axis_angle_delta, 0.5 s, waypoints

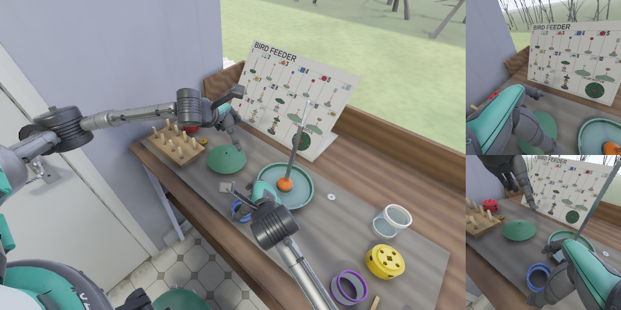R 430 28 1018, -12 45 -88, 97 26 0, 85, tips 15 -3 124, 24 96 126, 6 97 125, -10 40 66, -22 39 60. L 554 162 1104, 33 -33 -88, -71 -70 0, 96, tips 15 12 123, 23 -103 125, 6 -104 126, -10 -40 66, -22 -39 59. Base. Camera 200 -159 1538, 48 47 -74, 69 -73 -1

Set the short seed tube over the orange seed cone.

right position: -0.1 0.0 -2.0; gripper: 7.1; thumb: 0.0 0.9 0.0; index: 0.0 -0.6 0.0; middle: 0.0 -0.7 0.0; ring: 0.0 0.0 0.0; little: 0.0 0.0 -0.1
left position: 0.0 0.0 0.0; thumb: 0.0 0.0 0.0; index: 0.0 -0.2 -0.1; middle: 0.0 -0.2 0.0; ring: 0.0 0.0 -0.1; little: 0.0 0.0 0.0
base: 0.0 0.0 0.0
